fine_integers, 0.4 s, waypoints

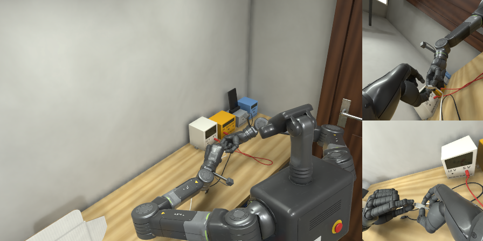R 518 -90 110, -32 83 -46, 94 22 -24, 2, tips 17 35 106, 18 57 109, 7 45 63, -10 43 56, -22 42 51. L 508 -66 136, 57 -63 -52, -21 50 -84, 14, tips 15 -27 124, 16 -68 126, 6 -44 73, -10 -40 65, -22 -40 58. Base. Camera -401 651 1012, 74 -43 -52, -53 -84 -7
51753,-9015,10955,-14190,-15443,-5733,156,1711,3452,10593,1830,5701,10884,661,4515,6277,-991,4276,5608,-2157,4160,5134,50834,-6572,13581,-6575,23246,-12159,1441,1529,-2664,12393,1559,-6775,12592,649,-4435,7258,-980,-4014,6532,-2176,-3969,5807,0,0,0

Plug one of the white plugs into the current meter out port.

52951,-13888,10728,-16389,-14925,-6513,0,1860,4634,10058,2128,4348,10031,664,4439,6342,-1002,4304,5583,-2088,4153,5098,48960,-1442,16194,-9573,24086,-10160,1407,1520,-2642,12395,1468,-6843,12587,648,-4417,7406,-980,-4012,6567,-2148,-3960,5809,5,4,0
